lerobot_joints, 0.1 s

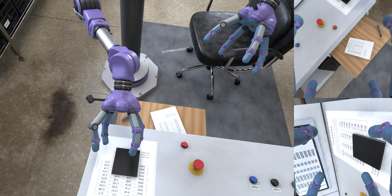R joints 20 11 82 -11 -58 -72, 795 -470 332, 75 -47 -45, 18 81 -55, 138, tips 0 -79 179, 79 0 179, 0 79 179, -79 0 179. L joints 39 -7 84 77 -119 103, 727 22 467, 28 -69 -67, -74 -60 30, 195, tips 0 110 179, 110 0 179, 0 -110 179, -110 0 179. Camera 976 -526 999, -38 30 -87, 49 87 8
{"right_j1.pos": 20.5, "right_j2.pos": 10.7, "right_j3.pos": 82.5, "right_j4.pos": -10.5, "right_j5.pos": -58.4, "right_j6.pos": -72.2, "right_grip.pos": 71, "right_thumb_x.pos": 0.0, "right_thumb_y.pos": -79.0, "right_thumb_z.pos": 178.6, "right_index_x.pos": 79.0, "right_index_y.pos": 0.0, "right_index_z.pos": 178.8, "right_middle_x.pos": 0.0, "right_middle_y.pos": 79.0, "right_middle_z.pos": 178.8, "right_ring_x.pos": -79.1, "right_ring_y.pos": 0.0, "right_ring_z.pos": 178.8, "left_j1.pos": 38.9, "left_j2.pos": -6.8, "left_j3.pos": 83.5, "left_j4.pos": 77.3, "left_j5.pos": -118.7, "left_j6.pos": 102.8, "left_grip.pos": 100, "left_thumb_x.pos": 0.0, "left_thumb_y.pos": 109.8, "left_thumb_z.pos": 178.8, "left_index_x.pos": 109.9, "left_index_y.pos": 0.1, "left_index_z.pos": 178.8, "left_middle_x.pos": 0.1, "left_middle_y.pos": -109.9, "left_middle_z.pos": 178.8, "left_ring_x.pos": -109.9, "left_ring_y.pos": 0.0, "left_ring_z.pos": 178.8}

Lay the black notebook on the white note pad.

{"right_j1.pos": 25.7, "right_j2.pos": 7.3, "right_j3.pos": 78.7, "right_j4.pos": -9.1, "right_j5.pos": -66.1, "right_j6.pos": -75.8, "right_grip.pos": 71, "right_thumb_x.pos": 0.0, "right_thumb_y.pos": -79.3, "right_thumb_z.pos": 178.4, "right_index_x.pos": 79.3, "right_index_y.pos": 0.0, "right_index_z.pos": 178.8, "right_middle_x.pos": 0.0, "right_middle_y.pos": 79.3, "right_middle_z.pos": 178.8, "right_ring_x.pos": -79.3, "right_ring_y.pos": 0.0, "right_ring_z.pos": 178.8, "left_j1.pos": 38.9, "left_j2.pos": -6.7, "left_j3.pos": 83.6, "left_j4.pos": 77.4, "left_j5.pos": -118.6, "left_j6.pos": 102.8, "left_grip.pos": 100, "left_thumb_x.pos": 0.0, "left_thumb_y.pos": 109.8, "left_thumb_z.pos": 178.8, "left_index_x.pos": 109.9, "left_index_y.pos": 0.1, "left_index_z.pos": 178.8, "left_middle_x.pos": 0.1, "left_middle_y.pos": -109.9, "left_middle_z.pos": 178.8, "left_ring_x.pos": -109.9, "left_ring_y.pos": 0.0, "left_ring_z.pos": 178.8}
